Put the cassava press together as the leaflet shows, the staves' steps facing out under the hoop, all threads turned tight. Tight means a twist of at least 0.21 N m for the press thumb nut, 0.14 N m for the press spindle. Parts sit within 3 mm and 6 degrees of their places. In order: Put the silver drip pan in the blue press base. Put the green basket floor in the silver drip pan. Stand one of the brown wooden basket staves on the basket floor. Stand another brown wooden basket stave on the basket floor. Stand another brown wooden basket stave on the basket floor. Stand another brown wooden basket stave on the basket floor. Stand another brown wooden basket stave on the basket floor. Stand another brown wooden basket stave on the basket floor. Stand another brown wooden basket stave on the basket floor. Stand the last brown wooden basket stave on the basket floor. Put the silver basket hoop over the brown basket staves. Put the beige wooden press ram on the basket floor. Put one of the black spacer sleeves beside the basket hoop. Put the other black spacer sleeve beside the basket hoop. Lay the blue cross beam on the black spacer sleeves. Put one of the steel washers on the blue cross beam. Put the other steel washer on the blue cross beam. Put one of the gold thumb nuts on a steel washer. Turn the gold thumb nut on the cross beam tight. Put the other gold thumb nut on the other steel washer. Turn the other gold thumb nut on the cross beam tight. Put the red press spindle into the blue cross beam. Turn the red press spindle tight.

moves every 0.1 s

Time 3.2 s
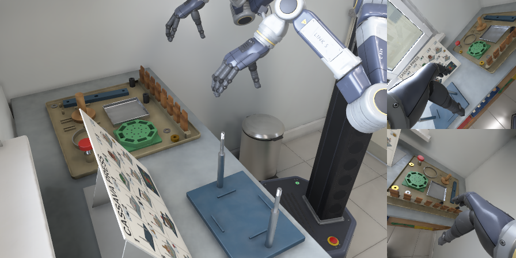C537 R488613548500600500402500480096t515488623i521606624m504606625r487607622l472604602e544609608 L524613456500600500598500520096t515512623i521394624m504394625r487393622l472396602e596602412

R501499500 L501499500
L501496497500501500500
L502490493500503500500
L503481485500505500500
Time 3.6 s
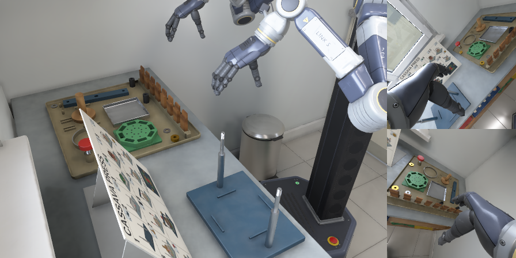C537 R488613548500600500402500480096t515488623i521606624m504606625r487607622l472604602e544609608 L524610454500600500599500517096t515512623i521394624m504394625r487393622l472396602e596601411

L504472476500508500500
L504464470500510500500
L504458465500511500500
R501500501 L505456463500512500500e509473485
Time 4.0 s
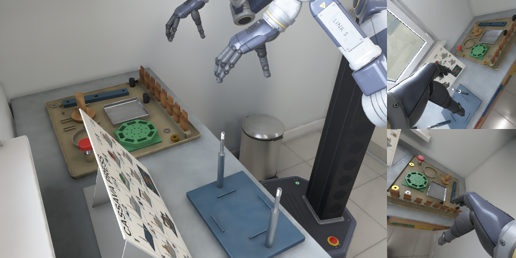C537 R488613548500600500402500480096t515488623i521606624m504606625r487607622l472604602e544609608 L526594440500600500600500501096t515512623i521394624m504394625r487393622l472396602e600594406

R501500501 L505455463500513500500e507472486
L505455463500513500500e507468486
L505455463500513500500e509462486
L504458466500512500500e507463489
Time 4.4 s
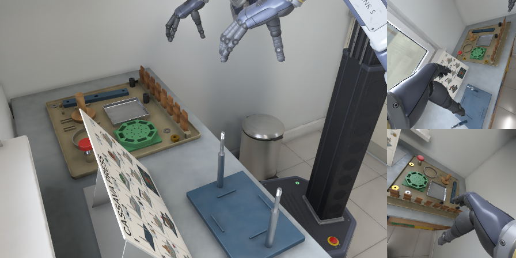C537 R488613548500600500402500480096t515488623i521606624m504606625r487607622l472604602e545609608 L528574423500600500598500482096t515512623i521394624m504394625r487393622l472396602e604579399

L504462470500510500500e509463491
L504471476500508500500e505472495
L503480484500505500500e500483498
L501489492500503501500
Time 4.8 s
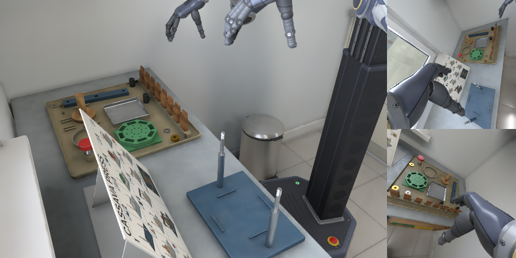C537 R488613548500600500402500480096t515488623i521606624m504606625r487607622l472604602e545609608 L529563414500600500596500471096t515512623i521394624m504394625r487393622l472396602e606566397

L501496498
L501498501
hold
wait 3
L502499502
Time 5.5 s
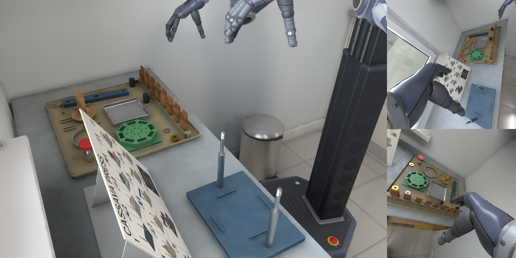C537 R488613548500600500402500480096t515488623i521606624m504606625r487607622l472604602e545609608 L529562413500600500596501471096t515512623i521394624m504394625r487393622l472396602e606566397

hold
hold
hold
B502503501
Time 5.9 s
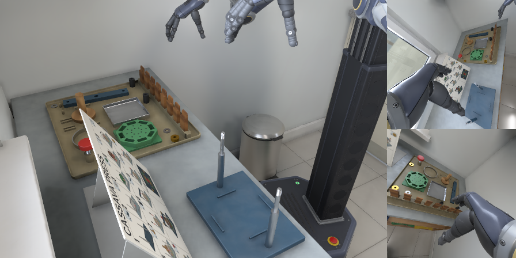C537 R488613548500600500402500480096t515488623i521606624m504606625r487607622l472604602e545609608 L529562413500600500596501471096t515512623i521394624m504394625r487393622l472396602e606566397

B508512502
B515523504
L499502495500500499500 B521533506
B527542508
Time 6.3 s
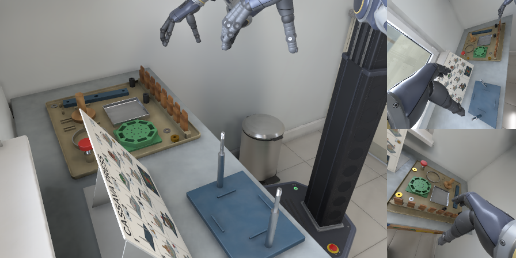C537 R483613534500600500402500479096t515488623i521606624m504606625r487607622l472604602e540609597 L526562401500600500596500472096t515512623i521394624m504394625r487393622l472396602e603566387

B531548509
L501501498 B533551509
B532550509
B530548509
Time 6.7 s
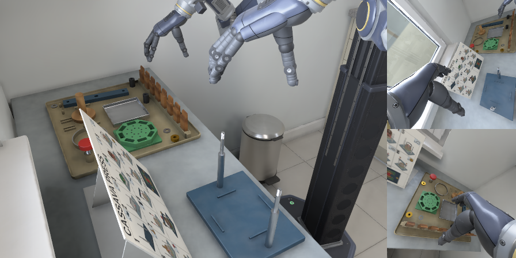C537 R473613504500600500403500476096t515488623i521606624m504606625r487607622l472604602e528609570 L519563371500600500597500475096t515512623i521394624m504394625r487393622l472396602e598566362

B527542508
B523535506
B516525505
B509514503
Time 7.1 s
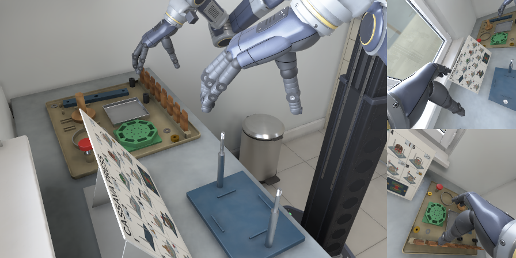C537 R468613486500600501403501474096t515488623i521606624m504606625r487607622l472604602e521609551 L517563354500600501597500477096t515512623i521394624m504394625r487393622l472396602e595566344

hold
hold
hold
hold
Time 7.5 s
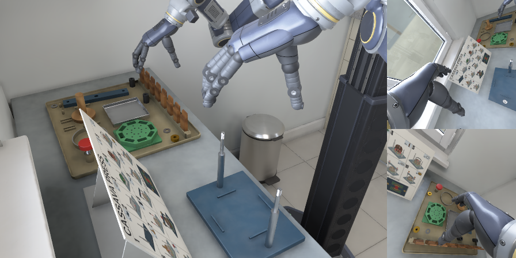C537 R468613488500600500403500474096t515488623i521606624m504606625r487607622l472604602e521609550 L517561356500600499597500476096t515512623i521394624m504394625r487393622l472396602e595566343

hold
hold
hold
hold
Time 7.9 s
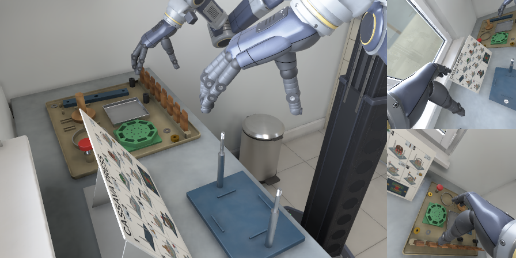C537 R468613486500600500403500474096t515488623i521606624m504606625r487607622l472604602e520609549 L517562354500600500597500477096t515512623i521394624m504394625r487393622l472396602e594566343

hold
hold
R501501501 L501501501
R500507500e499507500 L500507500e499507500
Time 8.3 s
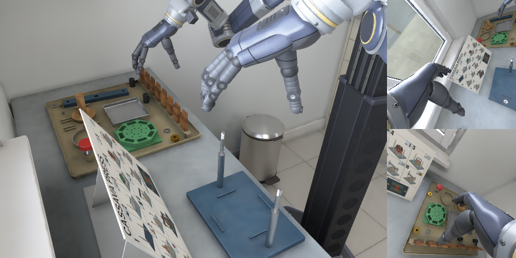C537 R468614486500600500403500474096t515488623i521606624m504606625r487607622l472604602e521609550 L517563355500600500597500477096t515512623i521394624m504394625r487393622l472396602e595566343

R500515500e499515500 L501515500e499515500
R501522501e501521499 L501521501e499522500
R501524501e503523499 L501524502e500524500
R501522501e502522500 L501522502e500522500
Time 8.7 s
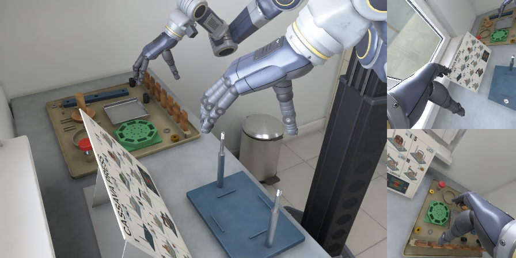C537 R468624486500600500403500474096t515488623i521606624m504606625r487607622l472604602e521618549 L517573355500600500597500477096t515512623i521394624m504394625r487393622l472396602e595575343

R501520501e500520500 L501519501e499520500
R501519501e499520500 L501519501e498520500
R501519501e499520500 L501519501e498520500
R501515501e496517500 L501515501e498516500
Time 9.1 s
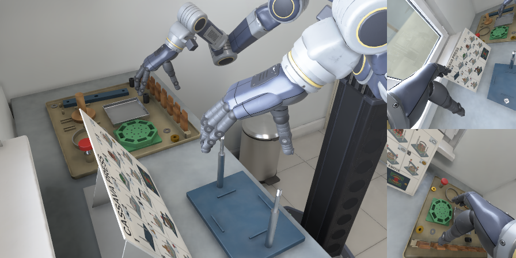C537 R468632486500600500403500474096t515488623i521606624m504606625r487607622l472604602e521627549 L517581355500600500597500477096t515512623i521394624m504394625r487393622l472396602e595584343

R501508501e495510500 L501507501e498509499
hold
hold
hold
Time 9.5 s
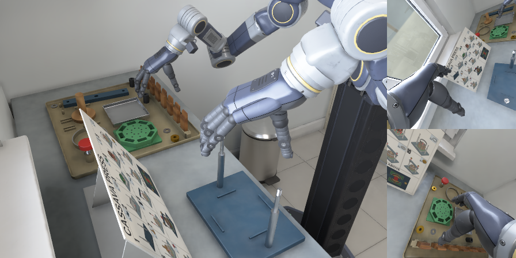C537 R468634486500600500403500474096t515488623i521606624m504606625r487607622l472604602e520630550 L517582355500600500597500476096t515512623i521394624m504394625r487393622l472396602e594586343

hold
hold
hold
Ri501500500r500487501l500497502
Ri502500500m501500500r500460494l502476507
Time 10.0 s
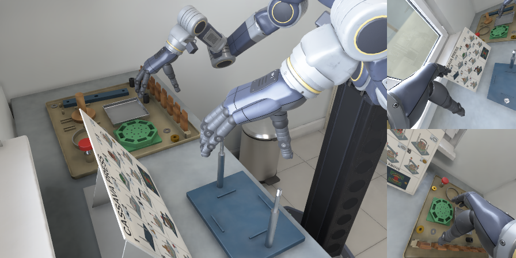C537 R468634486500600500403500474096t515488623i522605624m504606625r487598622l472602604e520630550 L517583355500600500597500477096t515512623i521394624m504394625r487393622l472396602e594586343

Ri502500500m502500500r502439468l506444494
Rm502500500r503450451l507440465
Rr502477458l504464454
Rr501496479l501492468
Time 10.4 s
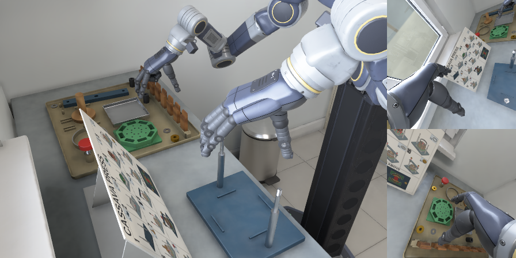C537 R468634486500600500403500474096t515488623i523606624m506606625r490540577l479538574e520630550 L517583355500600500597500477096t515512623i521394624m504394625r487393622l472396602e594586343

Rl500501486
Rt500501501i500497501m500498500r500500494l501501494
R497502505500503500500t500510501i500487501m500490500
R492505511500507499500t500512501i500486501m500488500
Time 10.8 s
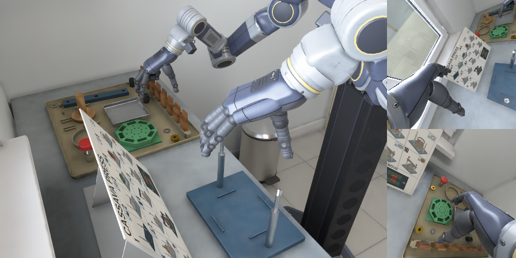C537 R467634487500600500403501477089t515494624i523596626m506600625r490540567l479539559e520630550 L517583355500600500597500477096t515512623i521394624m504394625r487393622l472396602e594586343

R484511520500514498500t500515501i501489500m500488500
R476516530500521497500t500513500i501490500m500488500
R470520537500526497500t500513500i500489500m500488500
R466523540500529497500t500513500i500489500m500488500e499499500
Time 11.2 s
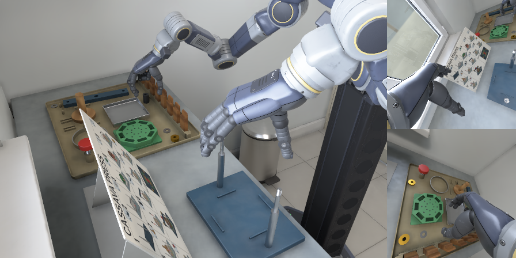C537 R457641499505600499400505505061t515509624i524584626m506586625r490540566l479539559e522631550 L517583355500600500597500477096t515512623i521394624m504394625r487393622l472396602e594586343

R465524542500530497500t500512500i500489500m500488500e495496499
R464523543499530497500t500510500i500488500m500488500e492494497
R464523542499530497500t500509500i500487500m500488500e489492495
R465523542499530497500t500509500m500488500e485490493
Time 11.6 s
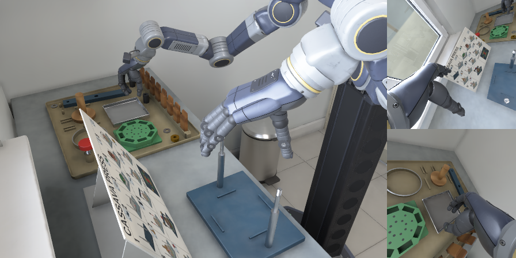C537 R439653519510599494416512553030t515523624i524567626m506569626r490540566l479539559e519629549 L517583355500600500597500477096t515512623i521394624m504394625r487393622l472396602e595586343

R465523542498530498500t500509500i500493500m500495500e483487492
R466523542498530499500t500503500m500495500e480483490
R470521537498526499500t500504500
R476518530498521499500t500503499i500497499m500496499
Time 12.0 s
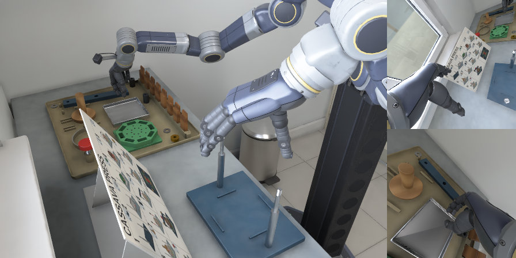C537 R426662534510599487442516580019t515529625i524562626m506563626r490540566l479539559e511622544 L517583355500600500597500477096t515512623i521394624m504394625r487393622l472396602e595586343

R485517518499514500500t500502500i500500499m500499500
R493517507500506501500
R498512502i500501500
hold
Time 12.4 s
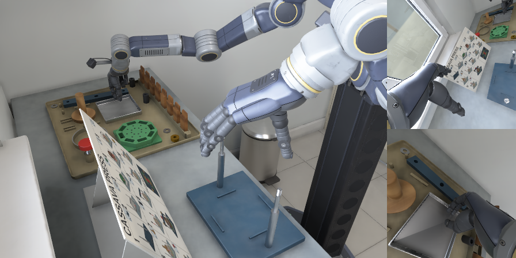C537 R422669539509598485453518587016t515531624i524562625m506562626r490540566l479539559e507619541 L517583355500600500597500477096t515512623i521394624m504394625r487393622l472396602e595586343

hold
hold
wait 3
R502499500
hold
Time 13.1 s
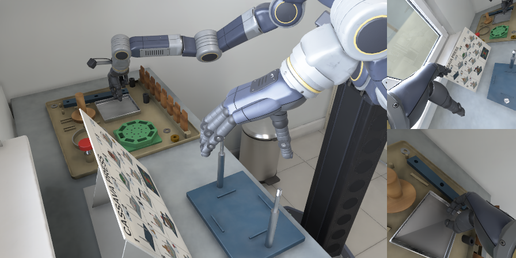C537 R422669539508599485453517587016t515531625i524562625m506562626r490540566l479539559e508619541 L517583355500600500597500477096t515512623i521394624m504394625r487393622l472396602e595586343

hold
R501499501
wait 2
R503498500500498500500
R506495500500494500500
R512492501500487500500
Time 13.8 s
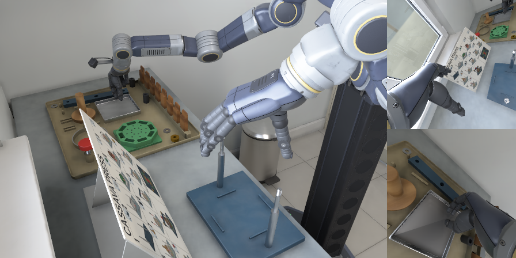C537 R422669539509599485451517585016t515531625i524562625m506562626r490540566l479539559e509621543 L517583355500600500597500477096t515512623i521394624m504394625r487393622l472396602e595586343

R518489501499481500500
R521486501499477500500
R523484501500474500500e523511521
R525484501500472500500e523509521
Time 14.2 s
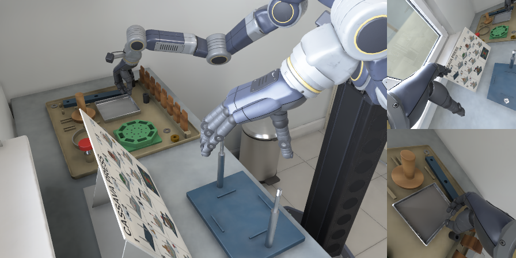C537 R430663539513599488427517567016t515531625i524562625m506562626r490540566l479539559e518627551 L517582355500600500597500477096t515512623i521394624m504394625r487393622l472396602e595586343

R525484501500471500500e522508518
R525483500500472500500e520506516
R525483501500472499500
R525483501499471499500
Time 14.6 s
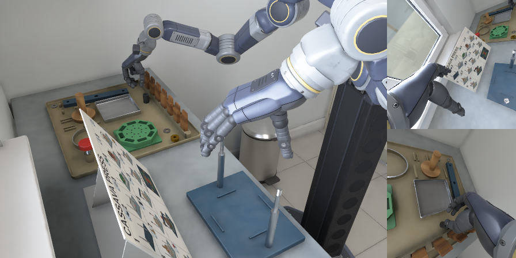C537 R442655539516599496405517525016t515531625i524562625m506562626r490540566l479539559e528630559 L517583355500600500597500477096t515512623i521394624m504394625r487393622l472396602e594586343

R525483501499471500500
R526483501500472500500
R526483501500472499500
R525483500500472499500
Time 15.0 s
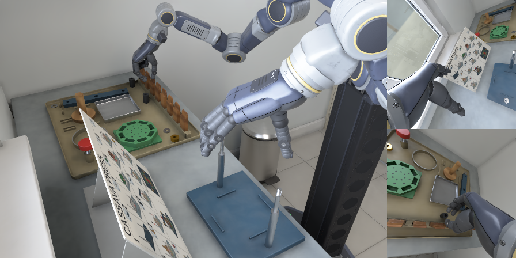C537 R452649540516599503402517487016t515531625i524562625m506562626r490540566l479539559e535631564 L517583355500600500597500477096t515512623i521394624m504394625r487393622l472396602e594586343

R525483501500472500500e508493513
R525483501499472499500
R526483501499472499500
R524484501500473500500
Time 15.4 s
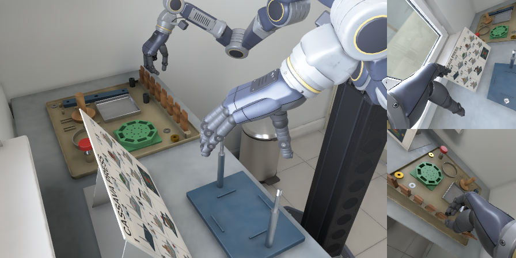C537 R464641540513599510420517443016t515531625i524562625m506562626r490540566l479539559e538628569 L517583355500600500597500477096t515512623i521394624m504394625r487393622l472396602e594586343

R521486501500476499500
R517489501500482499500e501491508
R511492501500488499500e502491509
R507496501500494499500e501494506
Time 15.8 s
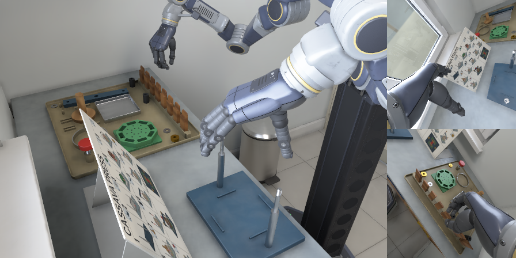C537 R471636541510598514439517422016t515531625i524562625m506562626r490540566l479539559e539625572 L517582355500600500597500477096t515512623i521394624m504394625r487393622l472396602e594586343

R503498501499498500500
hold
R500500500500500500500
hold
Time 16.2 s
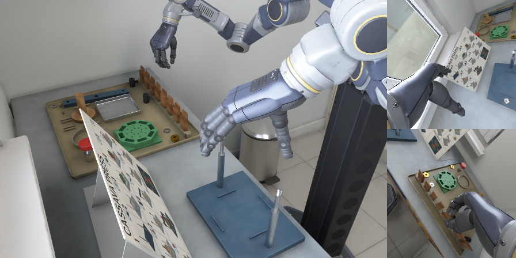C537 R472635541510599514441517421016t515531625i524562625m506562626r490540566l479539559e540624573 L517583355500600500597500477096t515512623i521394624m504394625r487393622l472396602e594586343

B500497505
B500490517
L501499502 B500481532
B501472546
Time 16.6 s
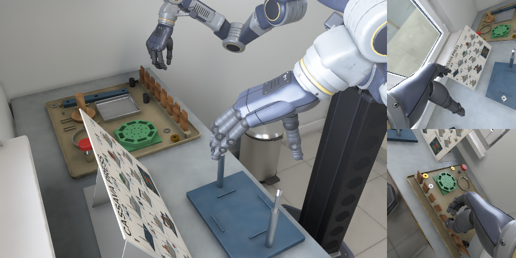C537 R468635537509598515445517418016t515531625i524562625m506562626r490540566l479539559e533624573 L522583354500600500598500482096t515512623i521394624m504394625r487393622l472396602e600586347

B501465557
B501461565
B502459569
B502458569
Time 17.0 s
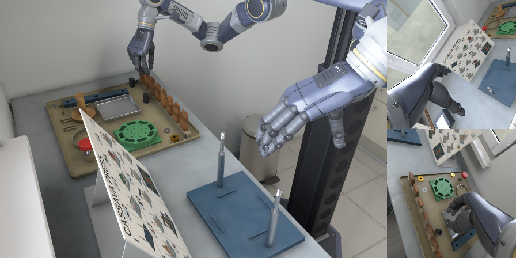C537 R452635527506599516462517409016t515531625i524562625m506562626r490540566l479539559e510624574 L541582358500600500600500501096t515512623i521394624m504394625r487393622l472396602e619586365

B502460566
B501464560
B501470551
B501478538
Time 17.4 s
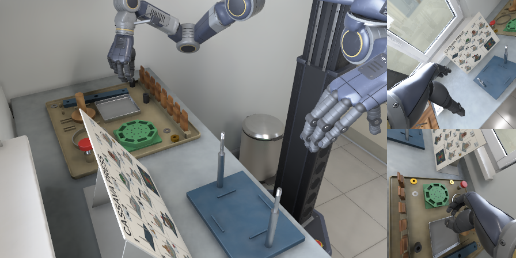C537 R439636514504599517479517404016t515531625i524562625m506562626r490540566l479539559e487624571 L557582364500600500598500519096t515512623i521394624m504394625r487393622l472396602e633586385

B500486524
hold
hold
hold
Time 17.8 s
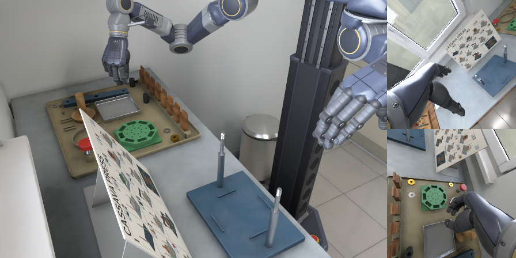C537 R437635511503599517483517403016t515531625i524562625m506562626r490540566l479539559e483624570 L561582366500600500597500523096t515512623i521394624m504394625r487393622l472396602e636586390

hold
hold
hold
hold
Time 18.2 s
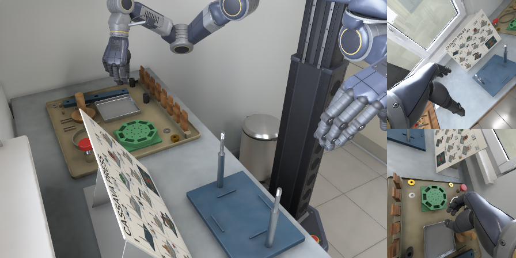C537 R437635511503599517483517403016t515531625i524562625m506562626r490540566l479539559e483624570 L561583366500600500597500523096t515512623i521394624m504394625r487393622l472396602e636586390

hold
hold
hold
hold
